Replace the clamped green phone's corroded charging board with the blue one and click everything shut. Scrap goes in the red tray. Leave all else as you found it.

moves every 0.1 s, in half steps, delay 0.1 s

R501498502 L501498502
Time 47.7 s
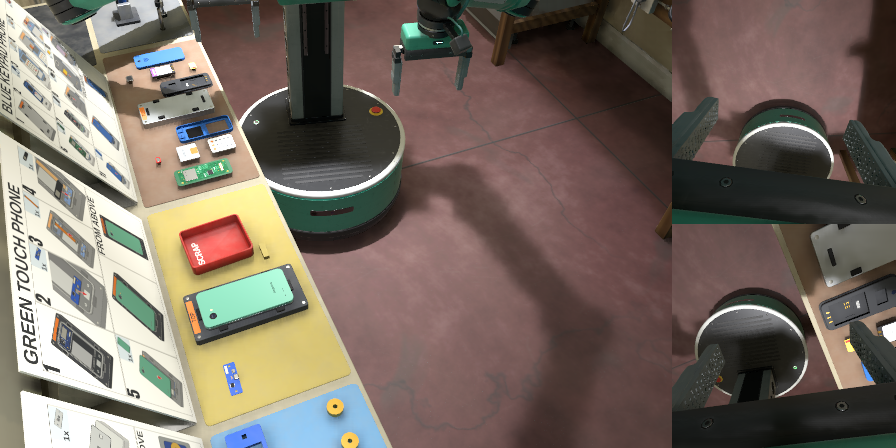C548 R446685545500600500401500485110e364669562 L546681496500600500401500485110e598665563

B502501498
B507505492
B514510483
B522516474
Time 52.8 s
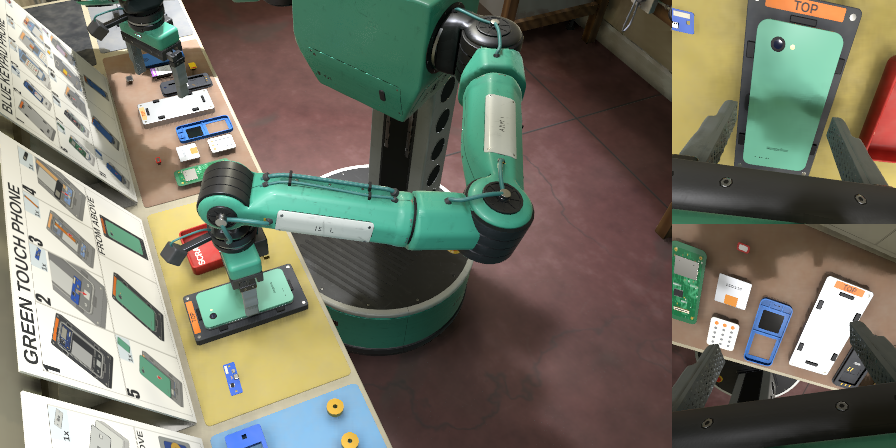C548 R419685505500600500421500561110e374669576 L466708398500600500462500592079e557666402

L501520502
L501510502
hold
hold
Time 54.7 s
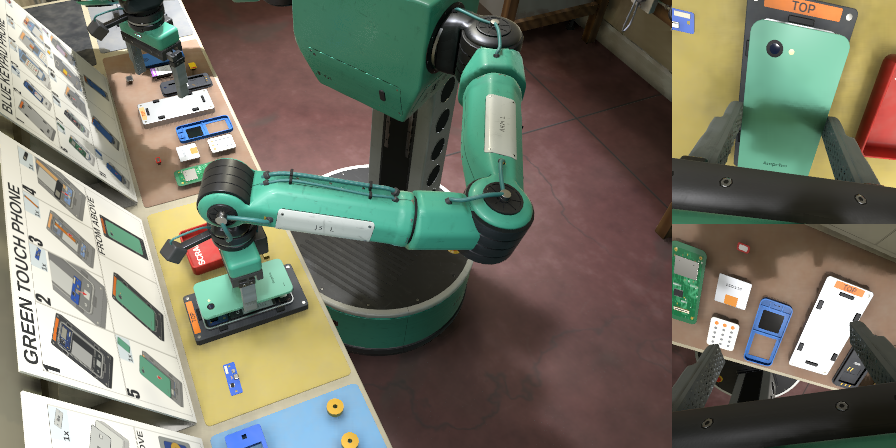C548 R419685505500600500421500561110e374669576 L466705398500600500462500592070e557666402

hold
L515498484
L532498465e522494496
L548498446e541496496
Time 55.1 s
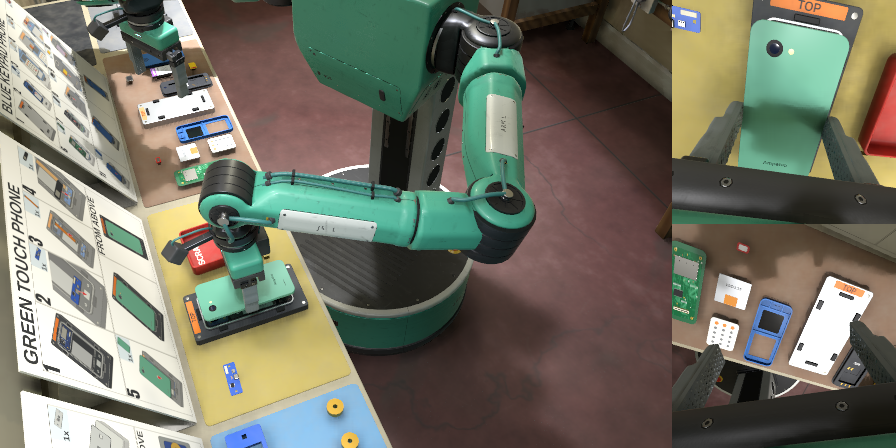C548 R419685505500600500421500561110e374669576 L468705396500600500462500592069e558666402

L559498434e547496495
L563500428
L564500425
L562506426499500498500
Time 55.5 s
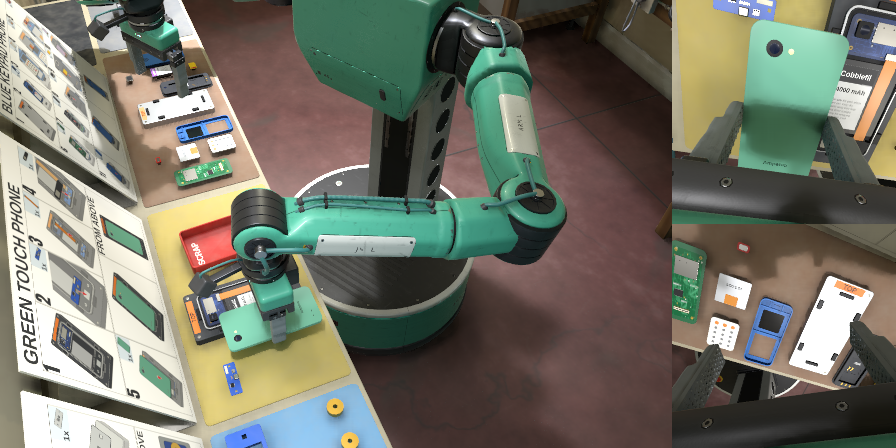C548 R419685505500600500421500561110e374669576 L479705382500600501462499592069e568665401

L559518434
L539540456
L520554480
L507548495
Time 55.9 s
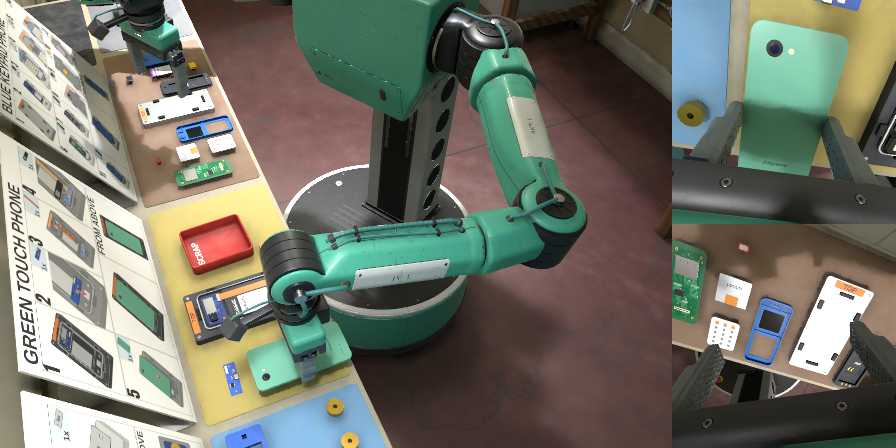C548 R419685505500600500421500561110e374669576 L489711370500600501462499592069e575668401

L502530499e503508501
L499514503
hold
L501500502
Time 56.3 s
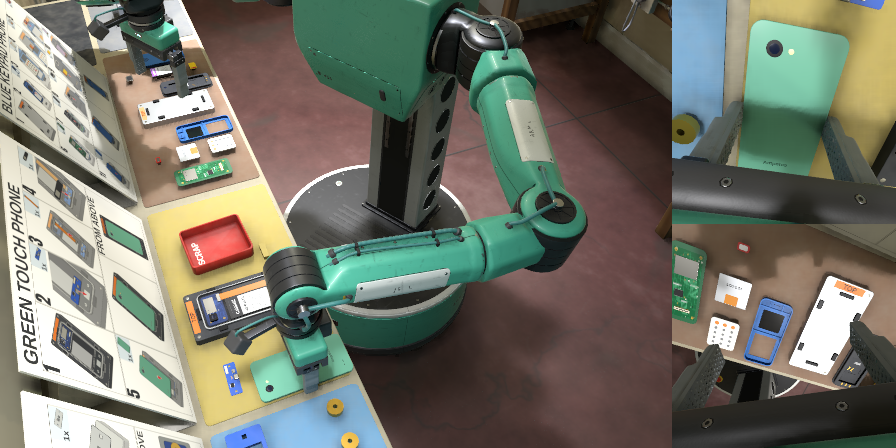C548 R419685505500600500421500561110e374669576 L490717370500600500462500592069e577670401

hold
L501500502500500500514
L501500502500500500508
hold
hold
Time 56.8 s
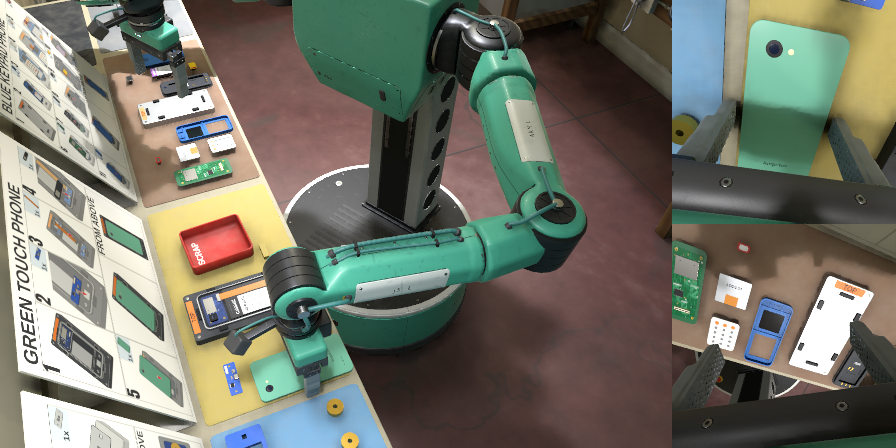C548 R419685505500600500421500561110e374669576 L490717370501600500462500592077e576670401

L501494502
L501474502500496500500
L501452502500488500500
L500444511500468500500
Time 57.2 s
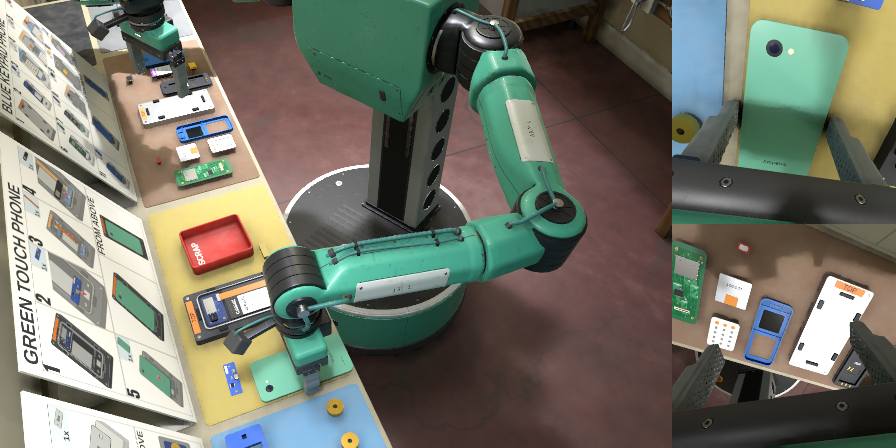C548 R419685505500600500421500561110e374669576 L490716370501600500461500592077e576669401

L495450521500450500460
L492464535500442500500
L489476545500440500460e491492499
L487488552500438500473e498494501
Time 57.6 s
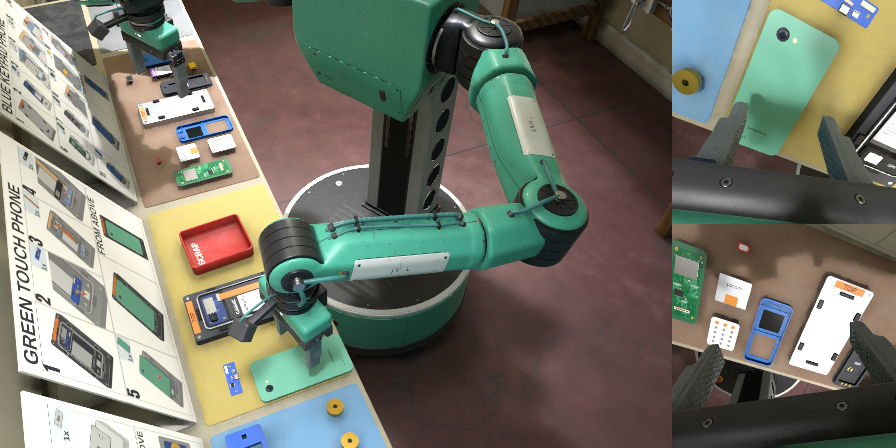C548 R419685505500600500421500561110e374669576 L488706374500600500435500576052e576666401

L487494552500440500500
L488498554500440500500
L486500554500440500500
L485500552501438502500
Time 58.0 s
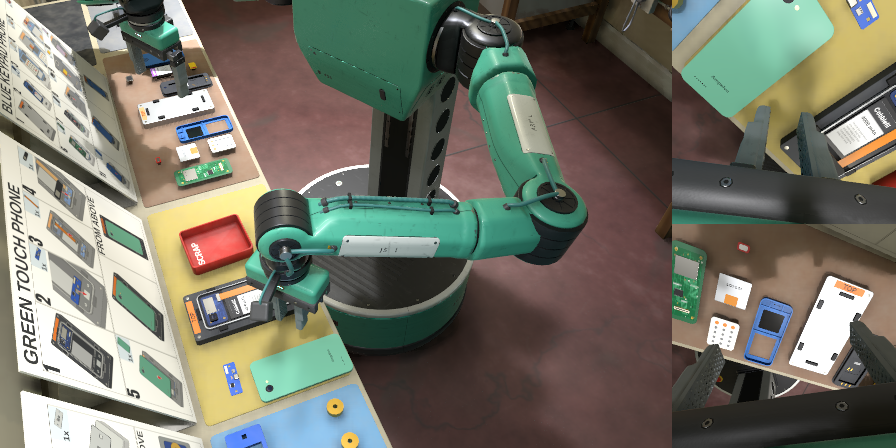C548 R419685505500600500421500561110e374669576 L486705384501600500409501541025e575666400

L485500552501438502500
L486502554500440500500e489498500
L485506552500440500500e483498500
L488510549500442500500
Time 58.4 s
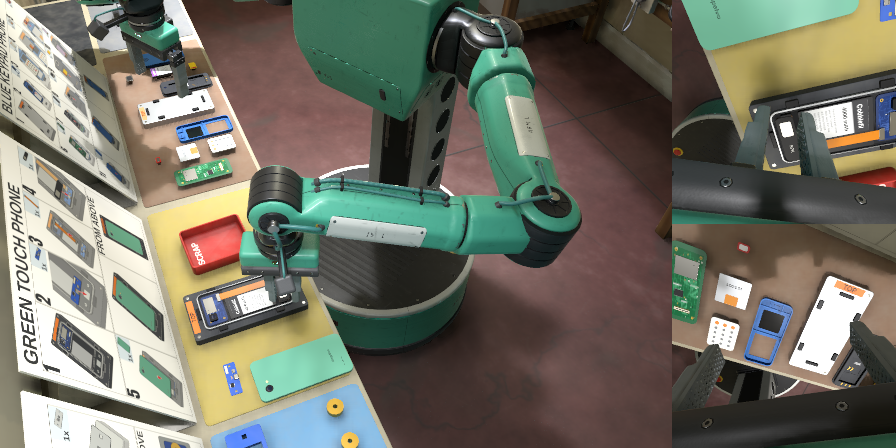C548 R419685505500600500421500561110e374669576 L482705395500600500400500497025e573666400

L490512542501448502500
L494508525501468502500
L500502511502488499500
hold
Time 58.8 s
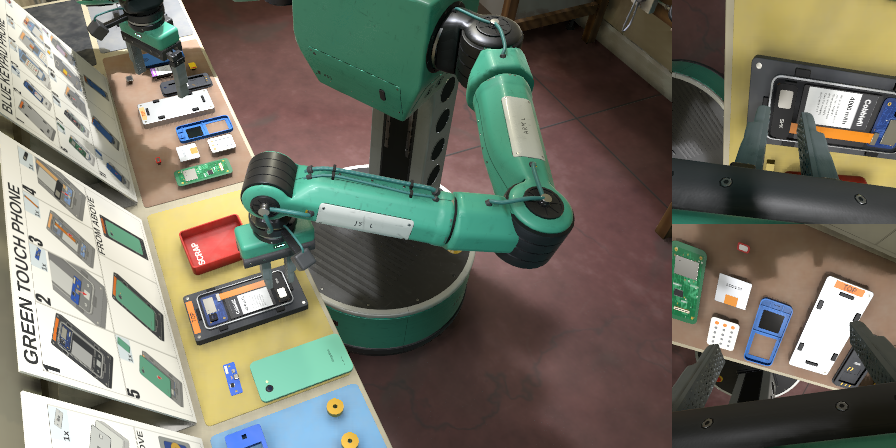C548 R419685505500600500421500561110e374669576 L480707403500600500407500463025e571668401

hold
L501512502
L499526503
L501526502
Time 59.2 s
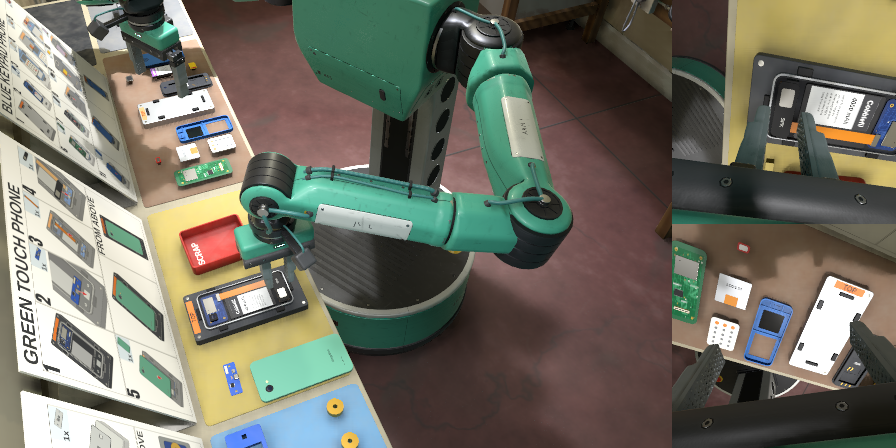C548 R419685505500600500421500561110e374669576 L480708404501600501407501462025e571668401

L501518502
hold
L503502501
hold
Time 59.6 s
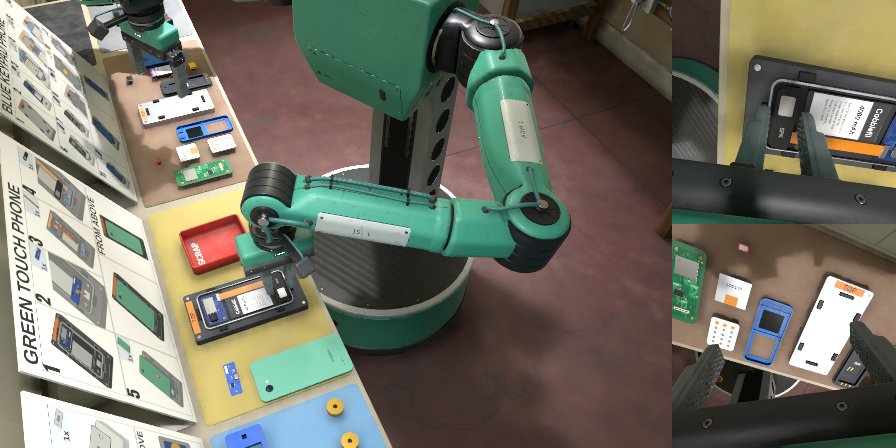C548 R419685505500600500421500561110e374669576 L480713404500600501407501462025e571670401

L503502501500500500475
hold
hold
hold
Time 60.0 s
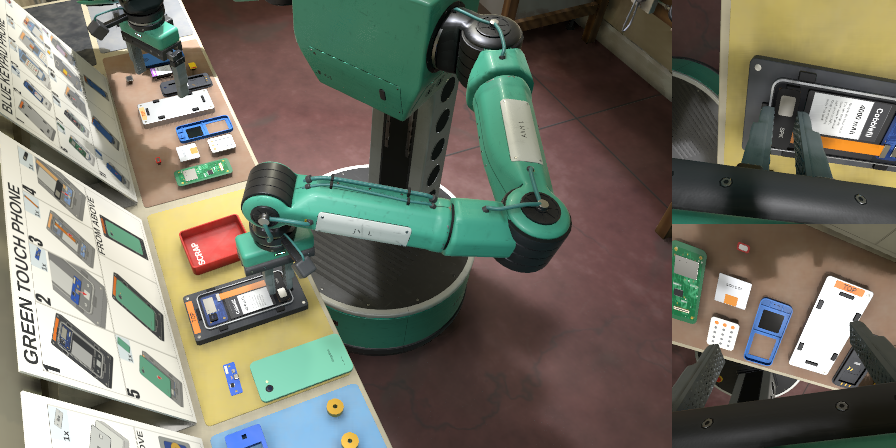C548 R419685505500600500421500561110e374669576 L480713404500600501407501462018e571670401

L500500500
L500496500
L500490500
L503484501
L503480501
L501476502
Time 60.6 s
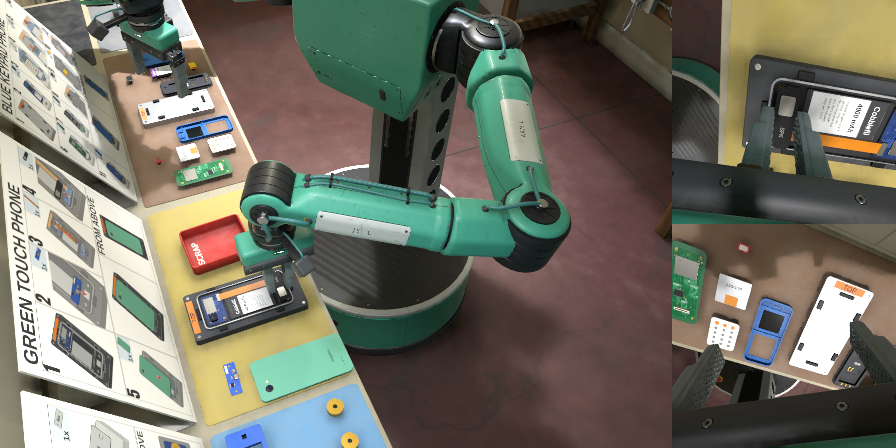C548 R419685505500600500421500561110e374669576 L480711404501600501407501462018e571670401

L501474502
L501476502
L503482501
hold
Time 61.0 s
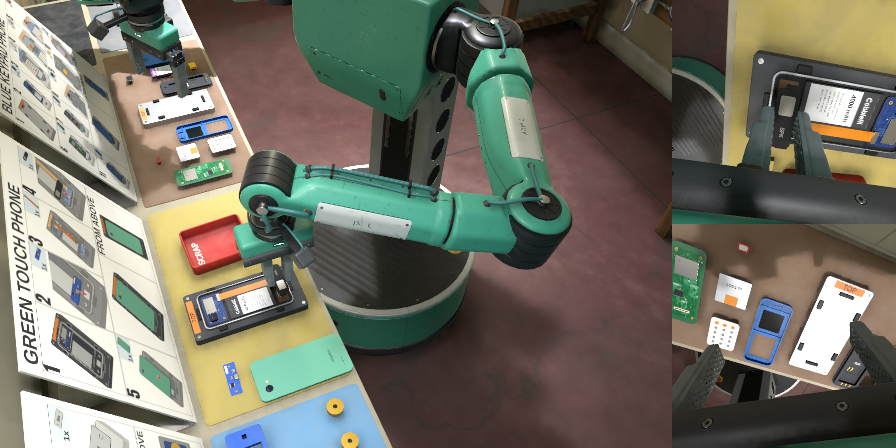C548 R419685505500600500421500561110e374669576 L480707404500600501407501462018e570668401

hold
hold
L498498529
L494498558
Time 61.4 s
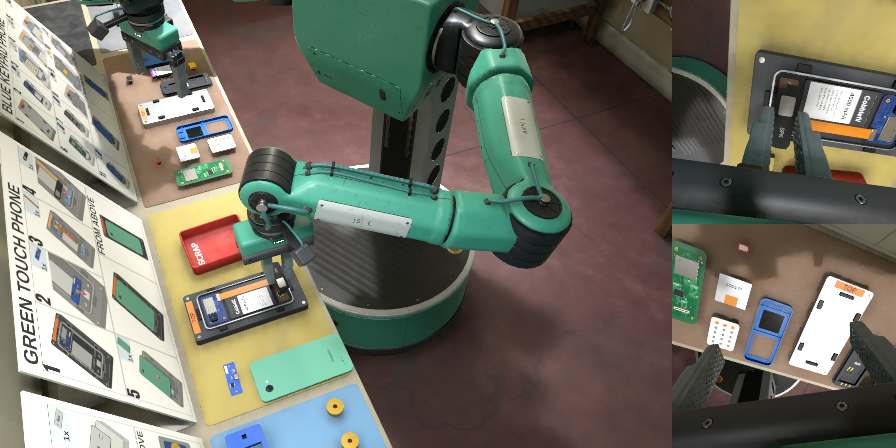C548 R419685505500600500421500561110e374669576 L480706404501600501407501462018e570667401

L490496589e475496501
L490496606
L489498615
L488504611
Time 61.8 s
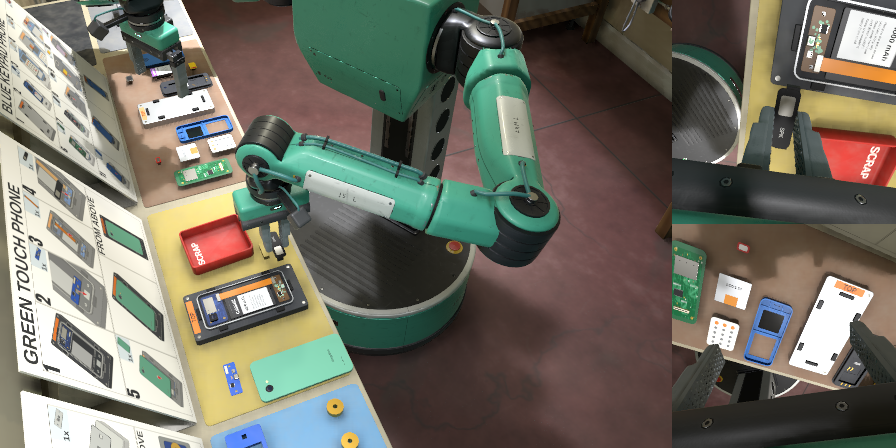C548 R419685505500600500421500561110e374669576 L477705423501600500407501462018e566667401

L490530589
L496556557
L500556528501498502500
L502538510
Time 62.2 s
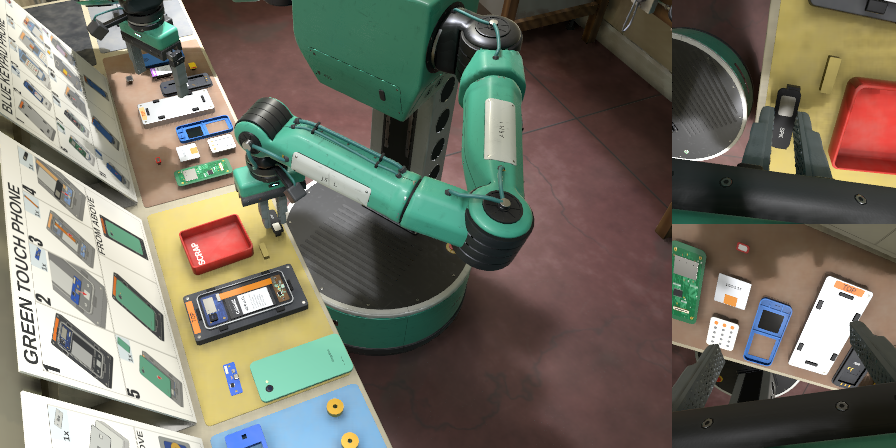C548 R419685505500600500421500561110e374669576 L475713439501600501407501462018e558671402

L503518501
hold
hold
hold
L500500500500500500515
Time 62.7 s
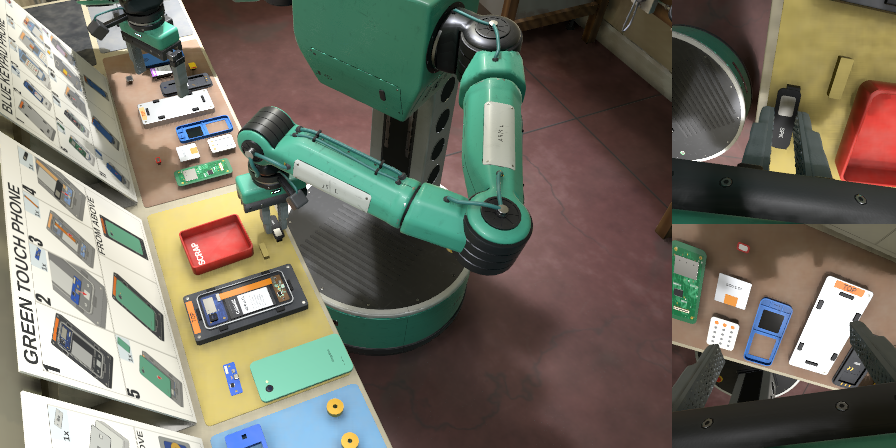C548 R419685505500600500421500561110e374669576 L475717440500600501408500462018e559674402

L500500500500500500509
hold
L503498501
L503492501500502500500
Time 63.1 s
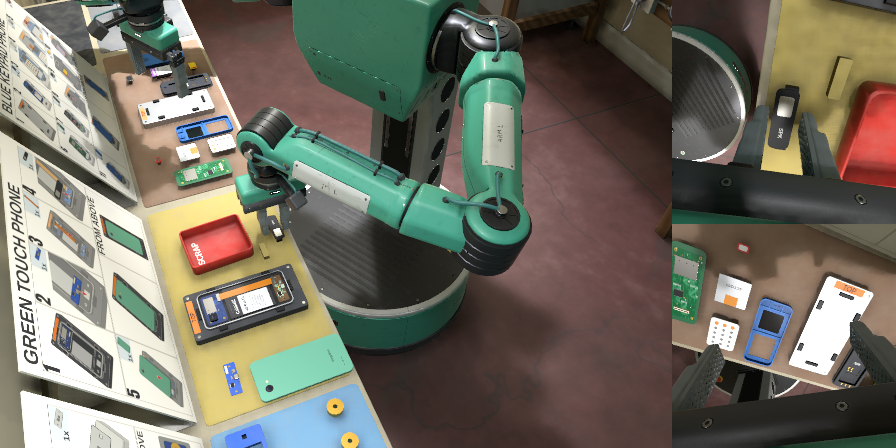C548 R419685505500600500421500561110e374669576 L475717440500600501408501462027e558674402

L503472501500506500500
L499450498500514500500
L494444485500532500500e496468500
Re500506496 L486452469500550500496e494470500
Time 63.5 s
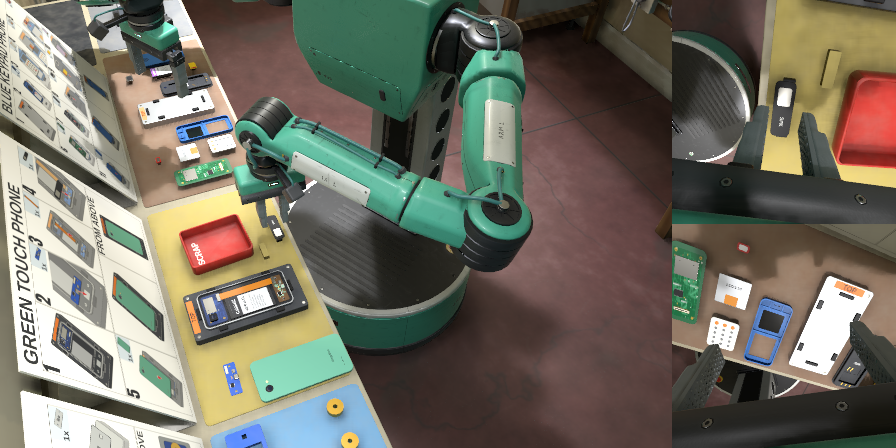C548 R419685505500600500421500561110e374669576 L475710439500600501405501469027e558671402

L479468454500560500500
L473486444500562500500
L469490439500562500500
L472498440498562501500
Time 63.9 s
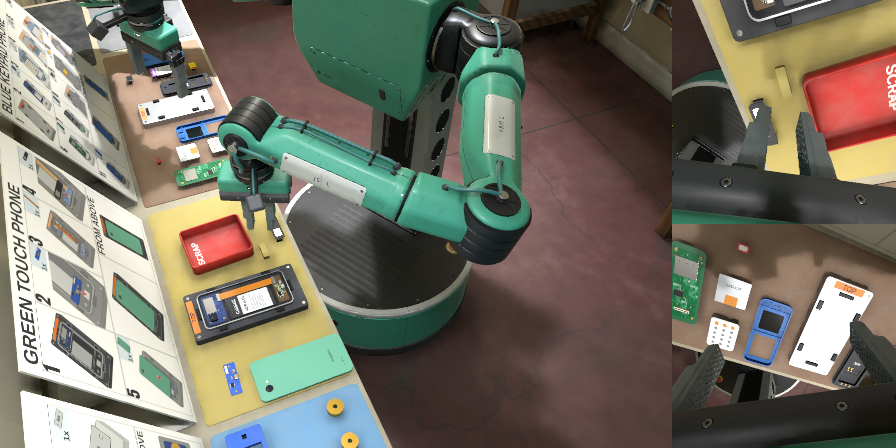C548 R419685505500600500421500561110e374670576 L470705429501600501401501511023e556667402

L472498440499562503500
L472500440501560502500
L469500439500560500500
L470500441498562501500
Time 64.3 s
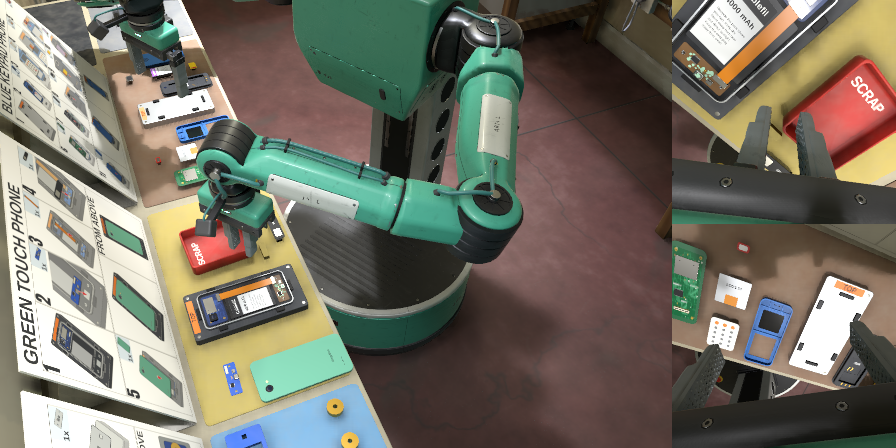C548 R419685505500600500421500561110e374670576 L463705416500600502415499552023e554667402

L470502441498562501500e474488505
L472506442498560501500e472490506
L474510446498558501500
L479514454498550501500
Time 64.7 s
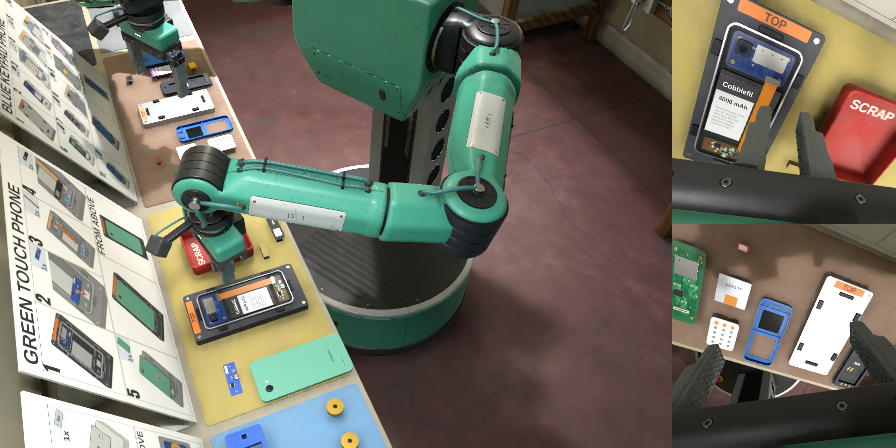C548 R419685505500600500421500561110e374670576 L457706403501600501446500584023e548665403

L488510473501530502500
hold
L503498501498502501500
L503498501
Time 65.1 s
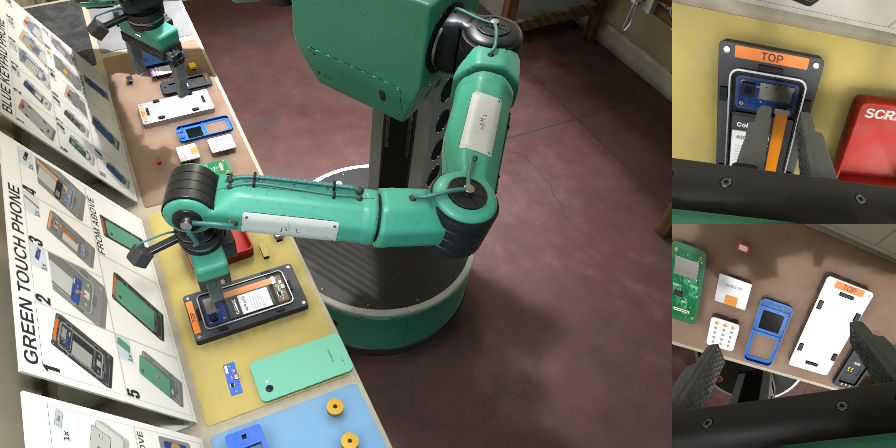C548 R419685505500600500421500561110e374670576 L454708398500600501462499592023e546666404

hold
L501500502
L502512499
L502522499
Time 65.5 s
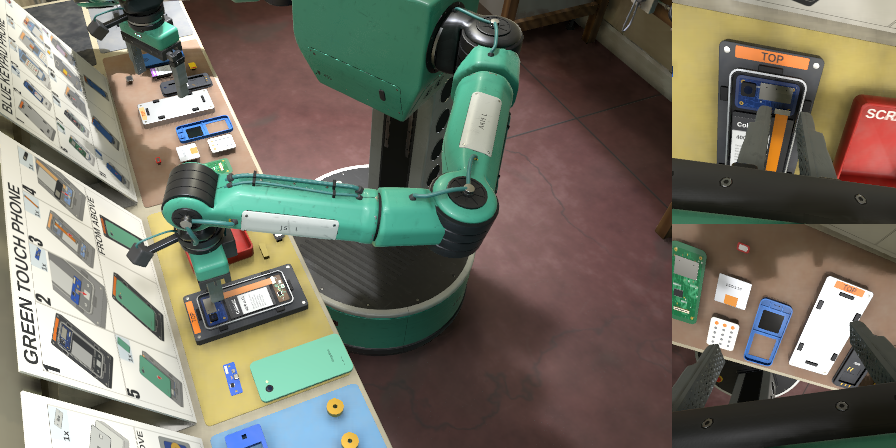C548 R419685505500600500421500561110e374670576 L454708398500600500462500593023e546666404

L502524499
L502516499
L502508499
hold
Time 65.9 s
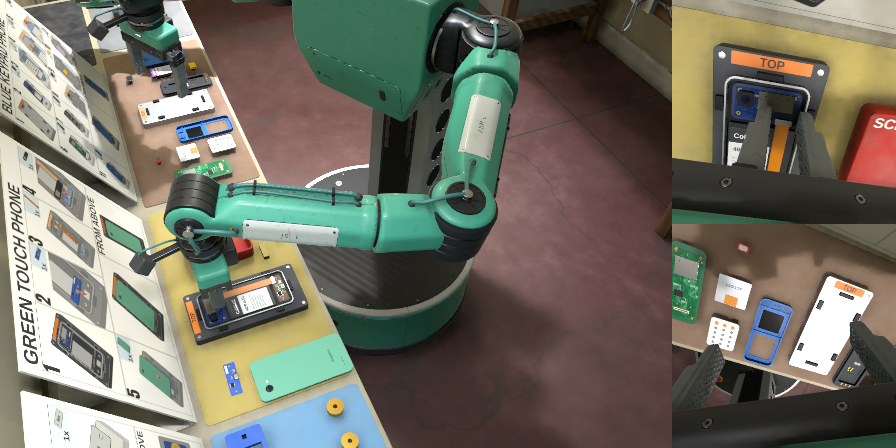C548 R419685505500600500421500561110e374670576 L454713398501600500462500593023e546668404

L503502501500500500496
hold
hold
L502500499500500500496
hold
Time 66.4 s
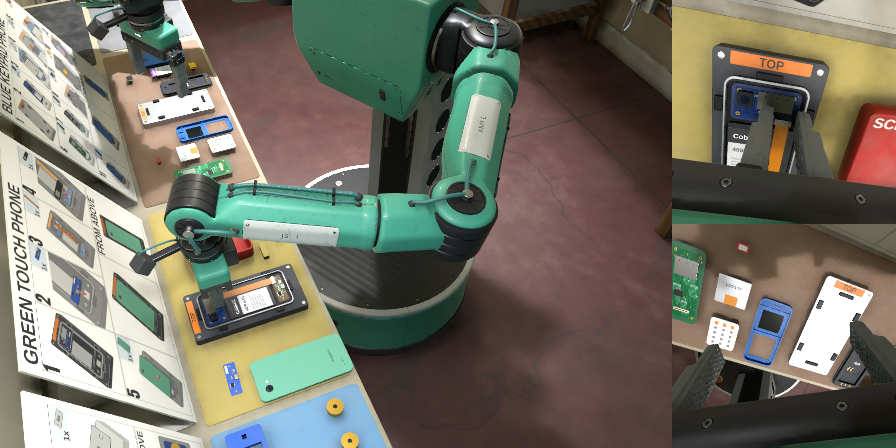C548 R419685505500600500421500561110e374670576 L454713398500600501462500593019e546669404

L502502499500500500496
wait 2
L503500501
L504498500
L504492500
L502486499
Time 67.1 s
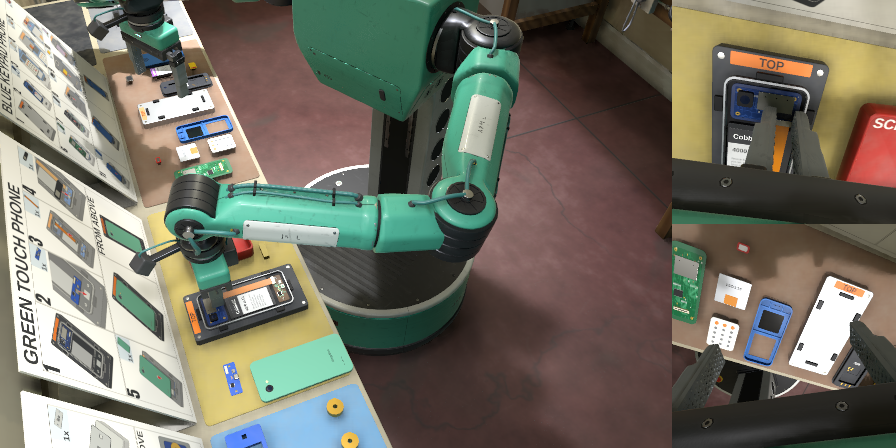C548 R419685505500600500421500561110e374670576 L454713398500600501462499593014e546669404

L501482502
L503478501
L503474501
L503474501
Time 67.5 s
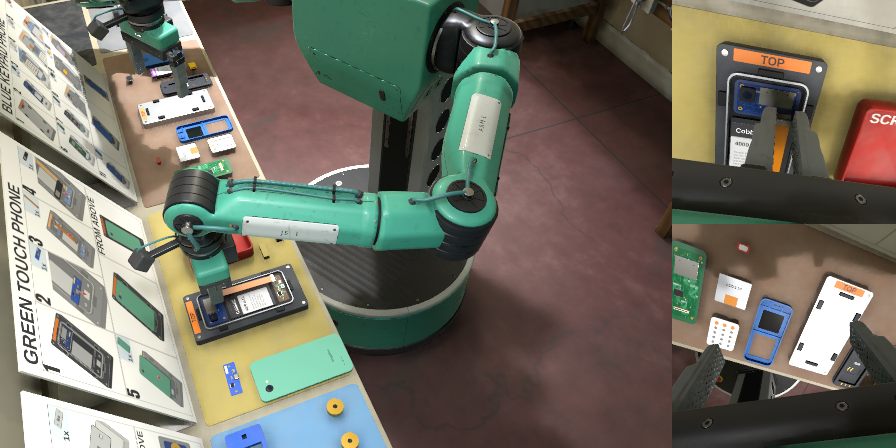C548 R419685505500600500421500561110e374670576 L454710398500600501462500593014e546667404

L503478501
L503486501
hold
hold
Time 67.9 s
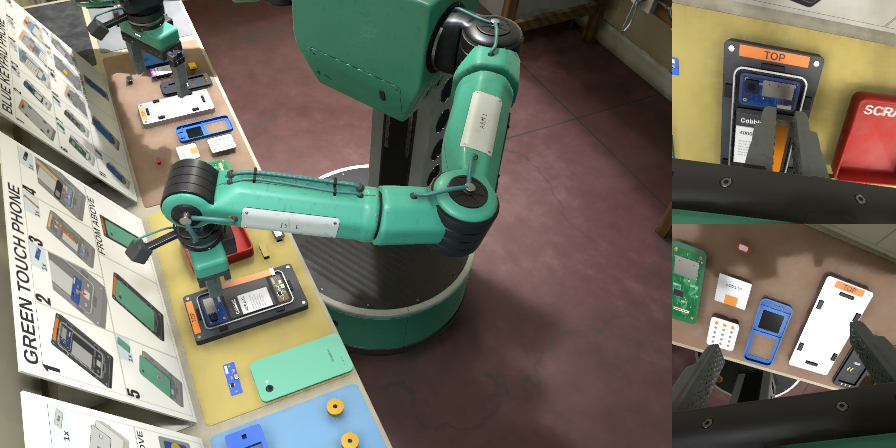C548 R419685505500600500421500561110e374670576 L454705398500600501462499593014e545665404

hold
L517498477
L533498451
L549500424e537492491
L556506415
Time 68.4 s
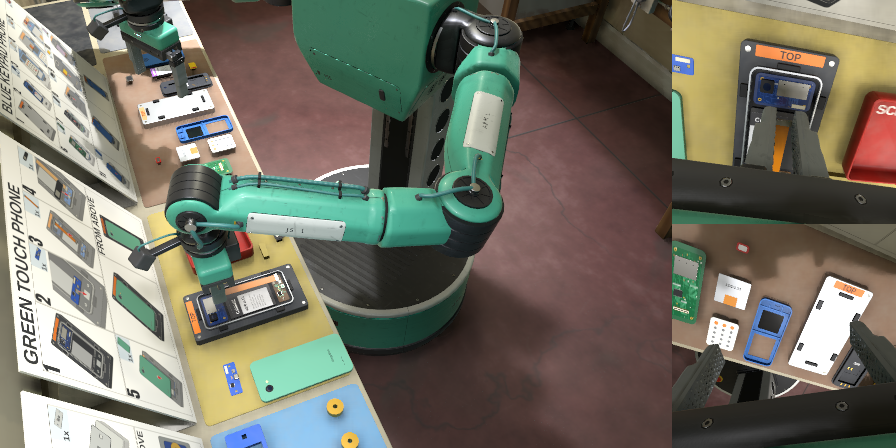C548 R419685505500600500421500561110e374670576 L457705393500600501463499593014e548666404

L548532429
L530560455
L514560480
L504538494
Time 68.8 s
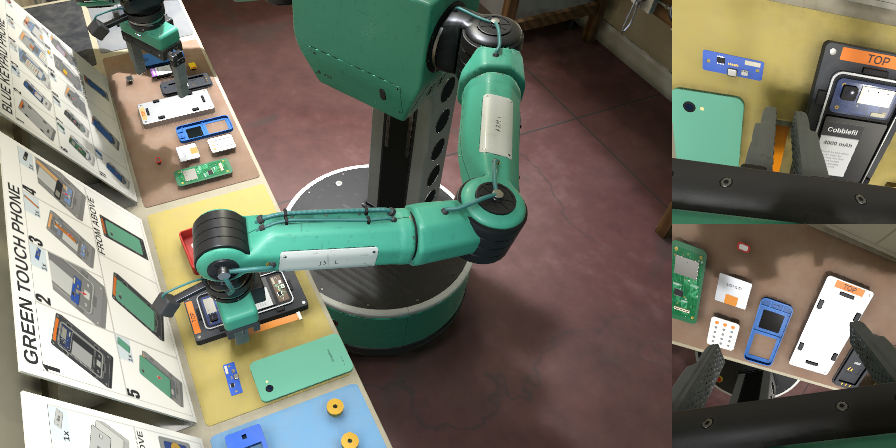C548 R419685505500600500421500561110e374670576 L466712379500600501462499593014e555668402

L503518501
hold
hold
L501500502500502500515
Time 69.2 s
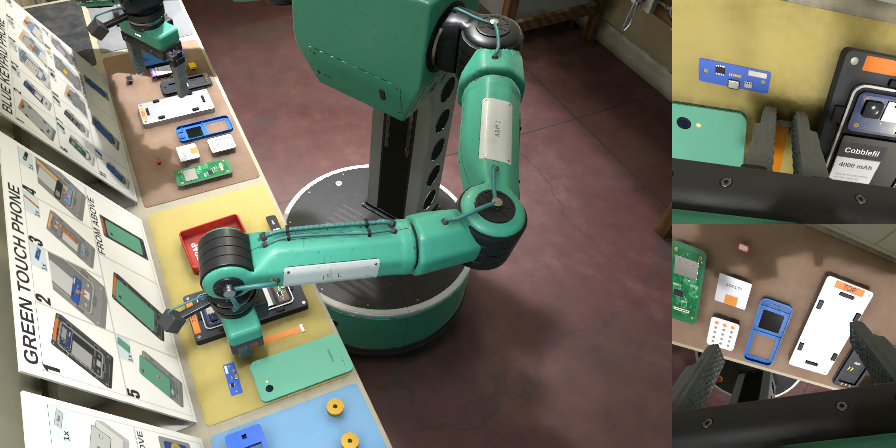C548 R419685505500600500421500561110e374670576 L467717378500600501462500593014e556670402

L501500502500502500509
L503498501500500500500
hold
L503496501
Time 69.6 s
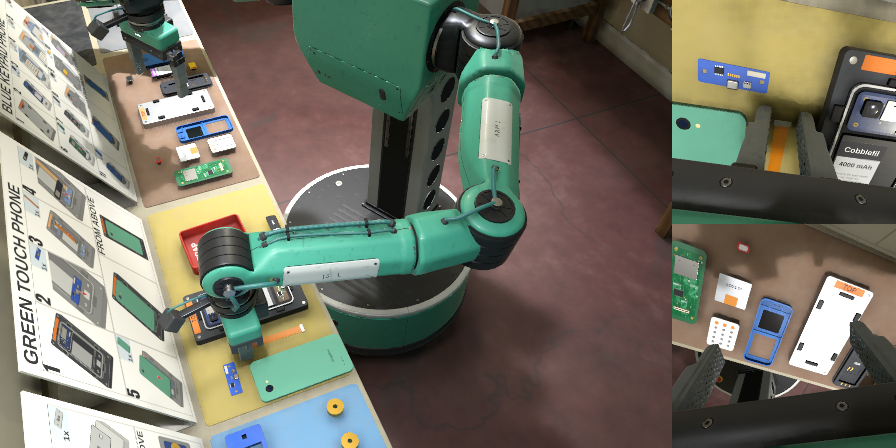C548 R419685505500600500421500561110e374670576 L467718378500600501463500593023e556670402

L503476501
L503454503498500505500
L511438517495500515500
L520438537490500525496e567488492
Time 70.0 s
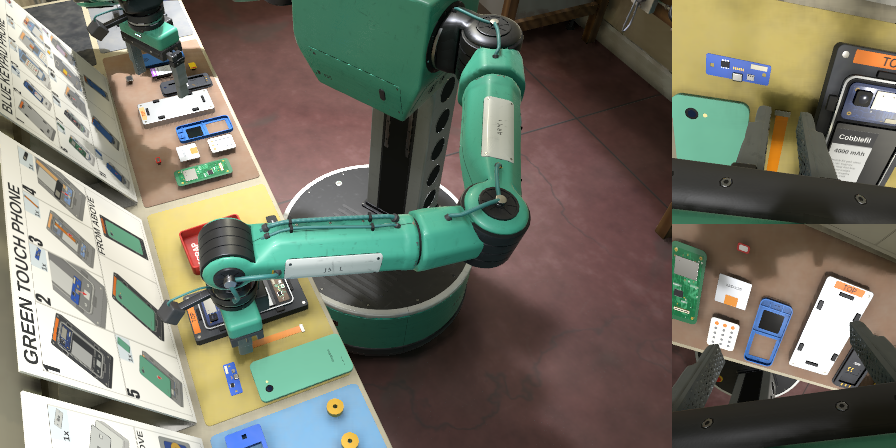C548 R419685505500600500421500561110e374670576 L467712378498600500463500593023e557669402

L532458557488500530500e587500493
L539480571488498530496e593510498
L542500578490498529500e595522503
L539506577490500529500e588522508
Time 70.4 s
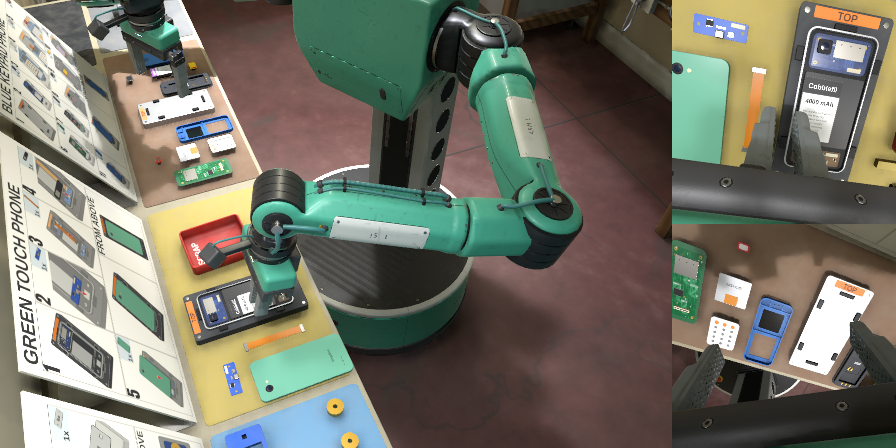C548 R419685505500600500421500561110e374670576 L474705391478597490462500593015e574668401

L532512565491500527500
L525516550492500520500
L514510527497502510500
L504502511500502504503
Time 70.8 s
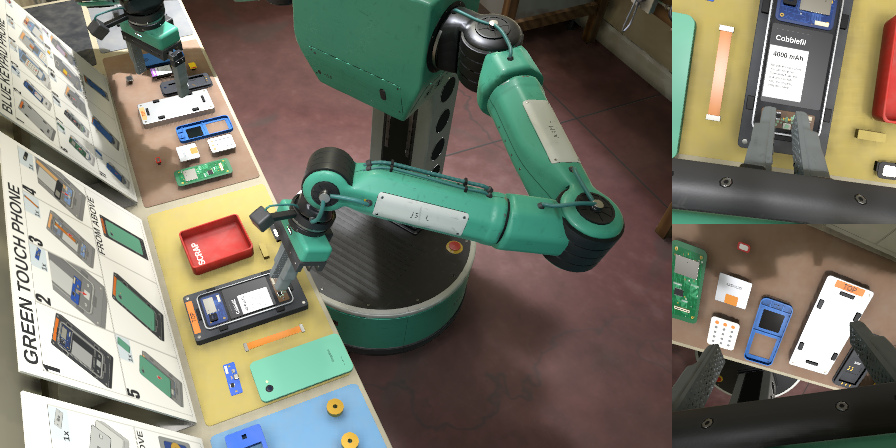C548 R419685505500600500421500561110e374670576 L480707403462591484462500593015e590672402

hold
L501500502502500499496
hold
L503498501500500500500
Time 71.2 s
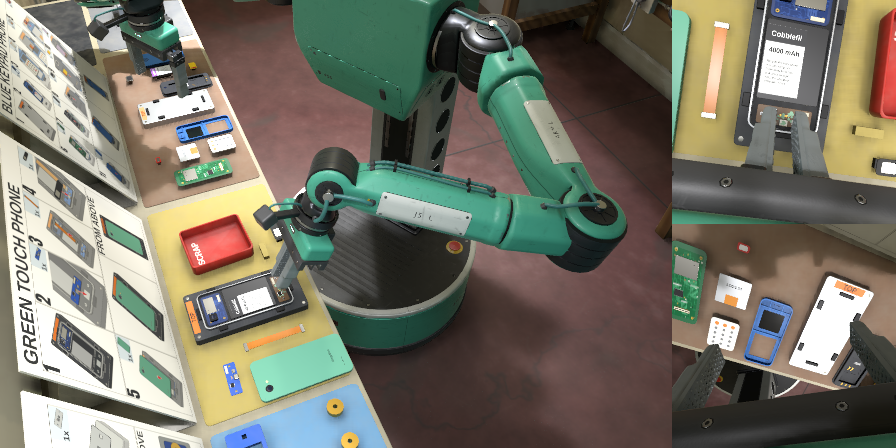C548 R419685505500600500421500561110e374670576 L480708403461591485463499593014e592673403

L503498501
hold
hold
L500510504
L500522504
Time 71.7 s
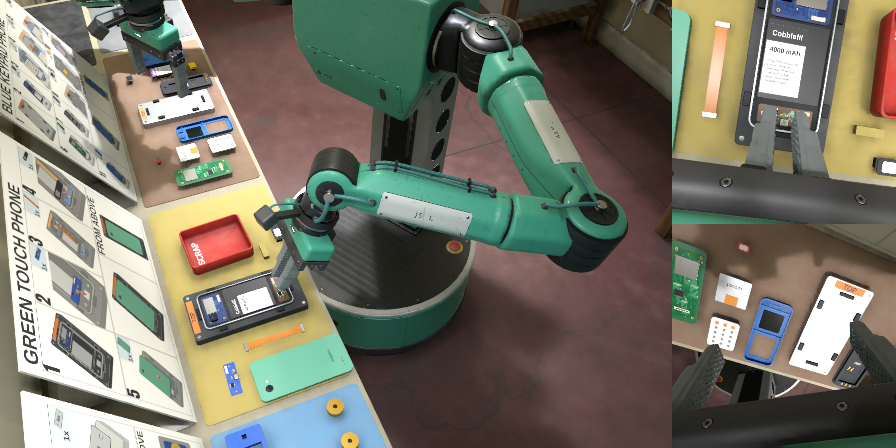C548 R419685505500600500421500561110e374670576 L480708403461591485463499593014e592673403

L500522504
L501514502
L501508502
hold
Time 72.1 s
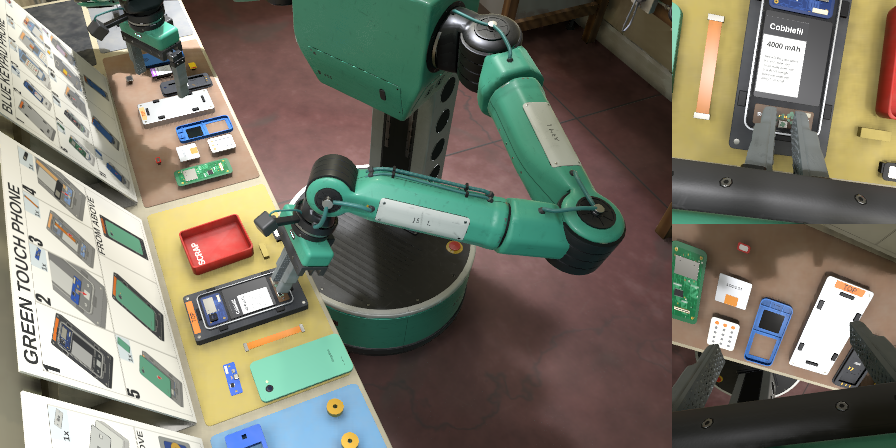C548 R419685505500600500421500561110e374670576 L480712404461591485463500593014e592675403

hold
L501498502500500500496
hold
L503498501500500500497
